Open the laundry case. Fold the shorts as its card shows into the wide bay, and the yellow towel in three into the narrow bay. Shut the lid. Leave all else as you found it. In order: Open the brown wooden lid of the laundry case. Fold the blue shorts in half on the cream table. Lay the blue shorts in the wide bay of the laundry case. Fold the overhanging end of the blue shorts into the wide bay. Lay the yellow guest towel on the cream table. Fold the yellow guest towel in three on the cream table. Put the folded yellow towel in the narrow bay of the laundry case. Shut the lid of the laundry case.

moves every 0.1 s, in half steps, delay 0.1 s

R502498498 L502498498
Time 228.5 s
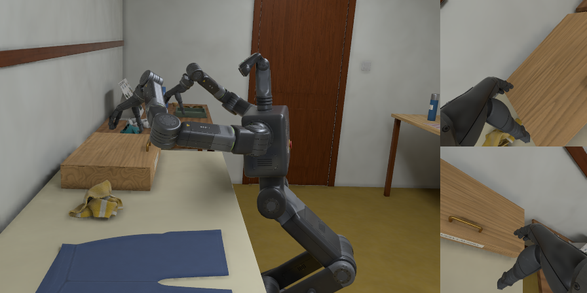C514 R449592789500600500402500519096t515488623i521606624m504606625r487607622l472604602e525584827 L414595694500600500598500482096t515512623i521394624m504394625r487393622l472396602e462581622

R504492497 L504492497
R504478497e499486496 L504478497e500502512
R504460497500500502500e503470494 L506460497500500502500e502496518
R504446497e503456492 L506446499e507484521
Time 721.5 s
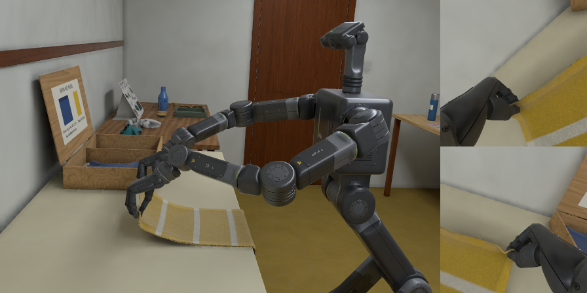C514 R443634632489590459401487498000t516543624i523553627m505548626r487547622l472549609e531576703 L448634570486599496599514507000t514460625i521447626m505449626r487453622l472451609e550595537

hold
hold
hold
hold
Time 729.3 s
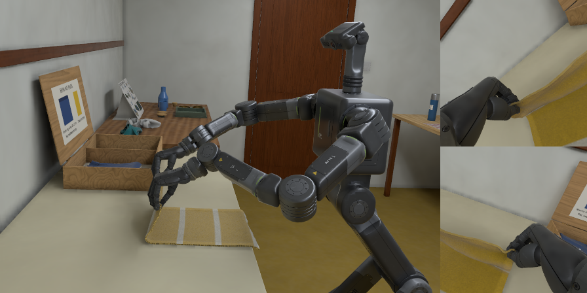C514 R457627633477588458404472493000t516543624i523553626m505548626r487547622l472549609e538579718 L465627571470595494595530507000t514460625i521446626m505449626r487453622l472451609e562600523

R537498503499500506500 L533504502499500508500
R536502501499500508500 L533508504501500510500
R534506501499500510500 L533510502499500510500
R534510501500498512500 L531510502499500510500
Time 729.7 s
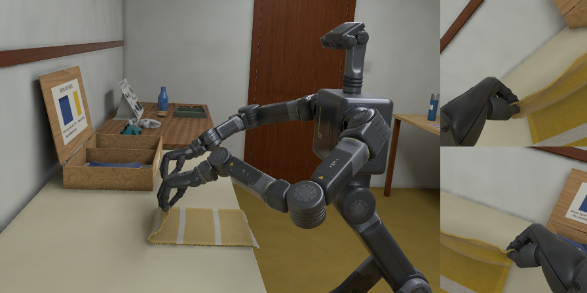C514 R464628634472586457406466494000t516543624i523553626m505548626r487547622l472549609e542584723 L471629571464593494593537507000t514460625i521446626m505449626r487453622l472451609e568603520

R534510501500500512500 L531510502499500510500
R535512503500500512500e520526513 L531510502499500510500
R534512501498500512500e520524513 L531510504500500512500t507455473
R534512501498500512500e524528513 L531512502500500512500
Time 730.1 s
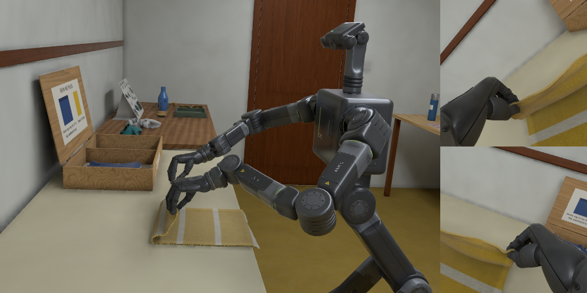C514 R471630634464583457410458494000t516543624i523553626m505548626r487547622l472549609e546589726 L477631572456590494590544507000t514460625i521446627m505449626r487453622l472451609e574607517

R533512502500500512500 L529514502499500510500
R531514502500500512500 L527516502497500510500
R529518502500500512500 L525518503498500512500
R529520502500500512500 L524518501500500512500
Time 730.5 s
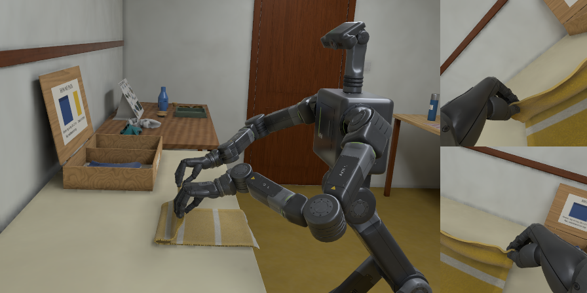C514 R477634634458579456413450494000t516543624i523553626m505548626r487547622l472549609e551596728 L482635572449586493586551506000t514460625i521446627m505449626r487453622l472451609e579610516

R527520502500500512500 L522518501500500512500
R525520503498500512500 L522518501500500512500
R527520502498500512500 L525518503499500510500
R527518502500500512500 L523516503499500510500e524510495
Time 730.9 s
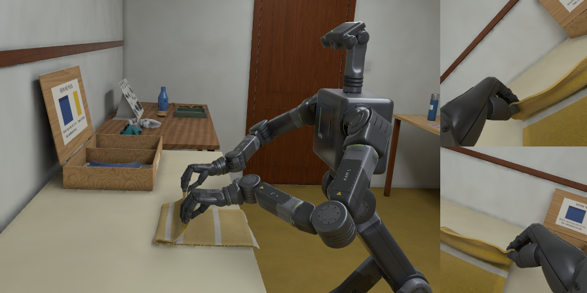C514 R482638635451575456418443495000t516543624i523553626m505548626r487547622l472549609e557602729 L486638572442581493581558506000t514460625i521446627m505449626r487453622l472451609e585614516

R526520500500500514500 L522518501500500512500
R524522501500500514500 L522522501500500512500
R522524501498498512500 L522524501500500512500
R522524501498500512500e520522499 L521524503498500512500
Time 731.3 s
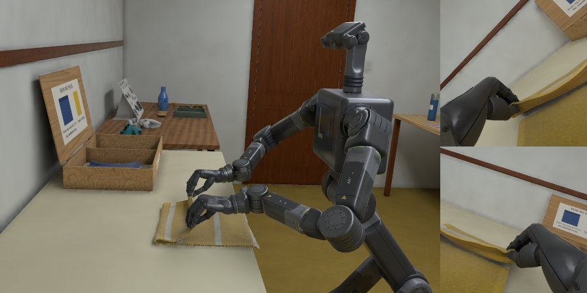C514 R486643635444570455424436495000t516543624i523553626m505549626r487547622l472549609e562608729 L490643572436576492576565506000t514460625i521446627m505449626r487453622l472451609e591617516

R520524501500500512500e518520498 L518522502497500510500
R514516500 L512512500
L504502499
R500498500
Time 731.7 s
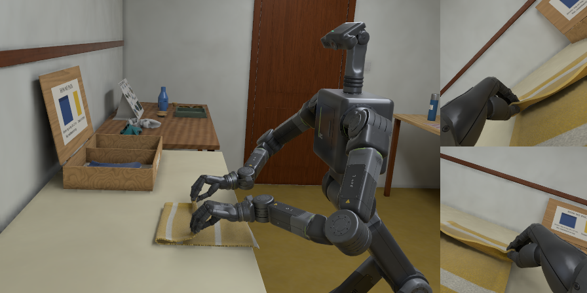C514 R489646635441567455427432495000t516543624i523553626m505549626r487547622l472549609e565611728 L493646573432573491573568505000t514460625i521446627m505449626r487453622l472451609e594619517

hold
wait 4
R498498500
L500500500
hold
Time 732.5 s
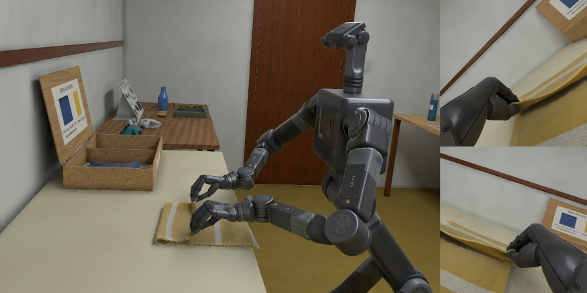C514 R488646635441567455427432495000t516543624i523553626m505549626r487547622l472549609e565611728 L493646573432573491573568505000t514460625i521446627m505449626r487453622l472451609e594619517

R500498500
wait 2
R506500499498500502500 L504500499500500502500
R510504497499500504500 L506502497501500504500
R514504496 L508504497
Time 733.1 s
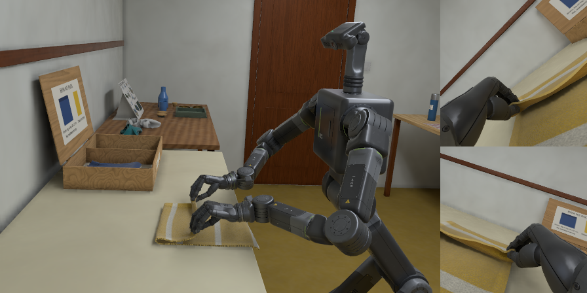C514 R489646635440566455428431495000t516543624i523553626m505549626r487547622l472549609e565612728 L493646572432573492572569505000t514460625i521446627m505449626r487453622l472451609e594619517

R514504496501500504500 L508504497501502504500
R514504496 L508504497
R512504496499500504500 L507504495501500504500
R508502497 L506500497
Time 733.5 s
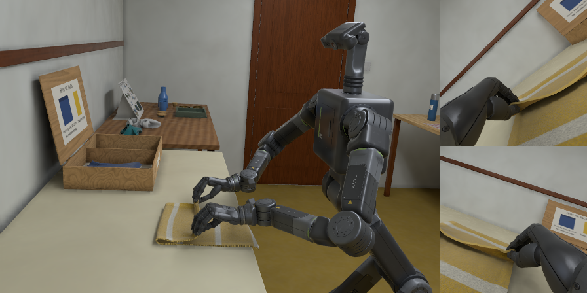C514 R491647634439565455429429495000t516543624i523553626m505549626r487547622l472549609e567613728 L494647572430571492571570505000t514459625i521446627m505449626r487453622l472451609e596619516

hold
hold
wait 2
R500496502502500500500 L500498500498500498500
R500496502502500498500t503530484i497480491m500494495r500504500l499504501 L500498498t505466482i498520491m500508495r500496500l499496501
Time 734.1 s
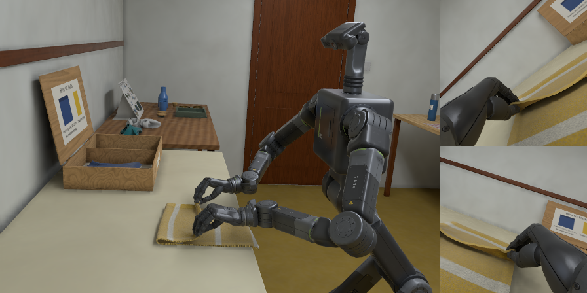C514 R492648634438564454430429495000t516543624i523553626m505549626r487547622l472549609e567614728 L495647572430571492570571505000t514459625i521446627m505449626r487453622l472451609e596619516

Rt501506495i498500498m499508499r500511500l499510501 Lt502491494i499503497m500495498r500489500l499489501
Rt500487500i499512499m499517499r500515500l501515501 L500498500t501511499i500489499m500487500r500485500l499482501
Rt500482501i500515500m500517501r500516500l500515500 Lt501515499i500484500m500486499r500484500l501483499
Rt499479502i500512498m500516500r500511500l501509499 Lt501518501i500486499m500486500r500489500
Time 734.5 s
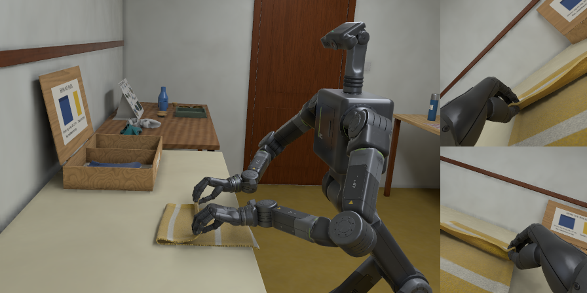C514 R492647634439565455429430495006t516539623i521560626m504559625r487559622l472561610e567613728 L495647571430571492571570505007t515462623i521441625m504441625r487440622l471438610e596619516

Rt499490501i500506499m500506500l500507499 Lt500509501i500495500m500494500
Rt500498501i500500499m500501500 Lt500502500
Rt500502500 Li500502500m500501500
hold
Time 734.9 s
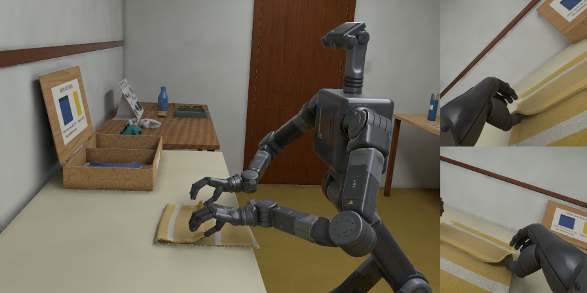C514 R492647634439565455429430495026t515526624i521568625m504568625r487568622l472570609e567613728 L495647571430571492571570505027t515474624i521433625m504432625r487432622l472430609e596619516

Lt500499500
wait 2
R510494501 L510496501
R520490501 L518492502
R526490500 L522490501
R524488501500498502500 L522490501500498502500
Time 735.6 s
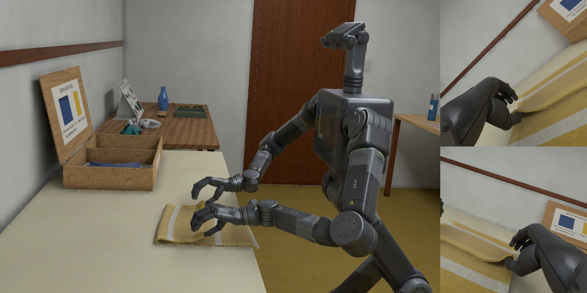C514 R495646634439565455429430495026t515527624i521568625m504568625r487568622l472570609e568613729 L497646572430571492571570505026t515474624i521433625m504432625r487432622l472430609e598619515

R523488503 L520490501
R523486503e503492510 L521490503
R524486501 L519488504
R520486501 L520488501e505490489
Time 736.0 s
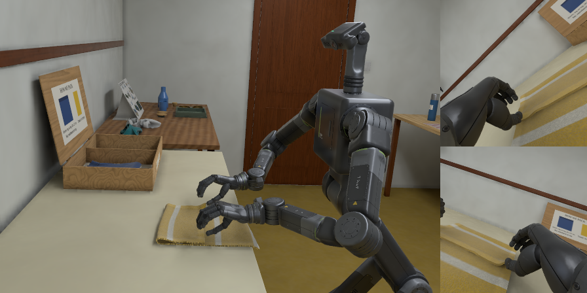C514 R499644635438564454430429494026t515527624i521568625m504568625r487568622l472570609e570612731 L501645572429570491570571506026t515474624i521433625m504432625r487432622l472430609e600619514

R518488500504502497500 L518486502
R514486500506506497500 L518486502500500498500
R512484498506506497500 L516486502499500496500
R512484500506506497500 L516484500
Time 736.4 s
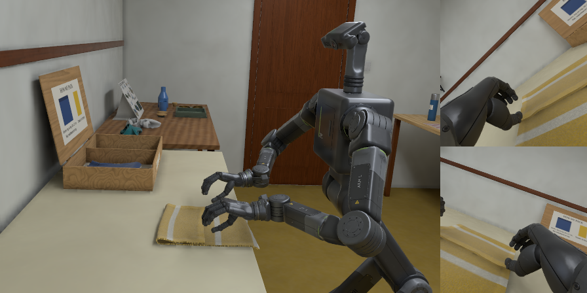C514 R503641635438566458429430494026t515527624i521568625m504568625r487568622l472570609e570612732 L505642572430571491571570506026t515474624i521433625m504432625r487432622l472430609e601617512

R512484500506506499500 L516482502500500498500
R512484498508506499500 L516484502499500496500
R512484498508506497500 L514484502
R512484500506506497500 L514482502499500496500
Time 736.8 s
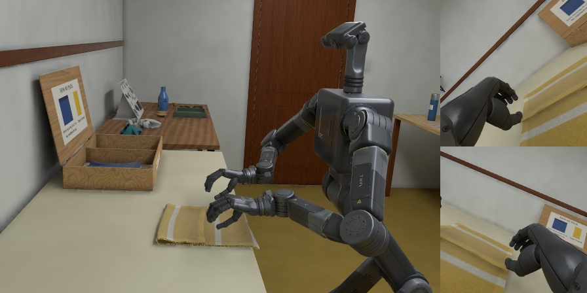C514 R506638635438569464428431494026t515527624i521568625m504568625r487568622l472570609e569612731 L509639572432572491572569505026t515474624i521433625m504432625r487432622l472430609e602616511

R512484500506506497500 L514482502501500496500
R512486500506506497500 L514482500
R506490499 L508490501500500498500
R502494500502502500500
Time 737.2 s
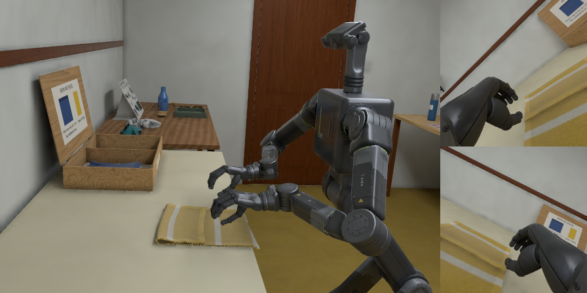C514 R508636635438572469426433494026t515527624i521568625m504568625r487568622l472570609e569613730 L512636573433574491574567506026t515474624i521433625m504432625r487432622l472430609e603615510

R500498500 L500498502
L500498500
hold
hold
hold
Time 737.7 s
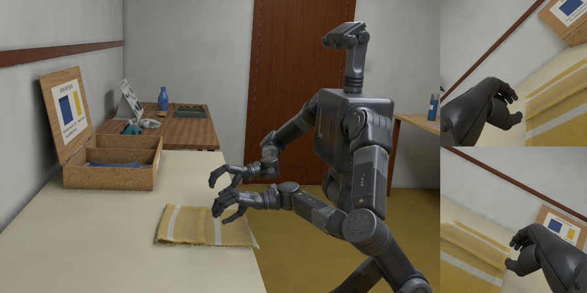C514 R508635635437572470426433494026t515527624i521568625m504568625r487568622l472570609e569613730 L512636573434574491574567505026t515474624i521433625m504432625r487432622l472430609e603615510

hold
L498500500
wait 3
B496500500
B484500500
B470501499
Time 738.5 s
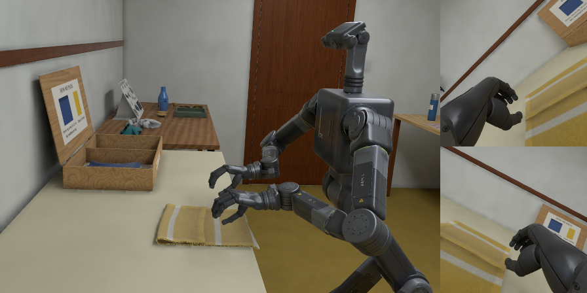C514 R509636635438572470426434494026t515527624i521568625m504568625r487568622l472570609e571613730 L513636573434575491574567505026t515474624i521433625m504432625r487432622l472430609e605615510

B461501499
B460501499
B469501500
B485501500
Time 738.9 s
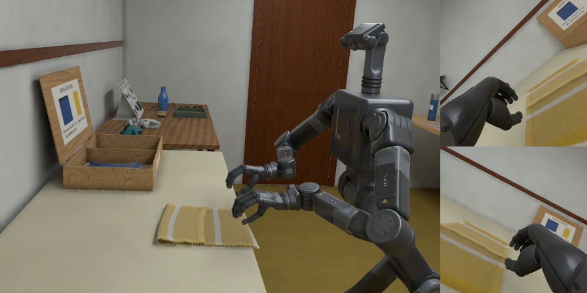C514 R528635636437571470426433494026t515527624i521568625m504568625r487568622l472570609e587613731 L531635574433574491574568505026t515474624i521433625m504432625r487432622l472430609e621615511

hold
hold
hold
hold
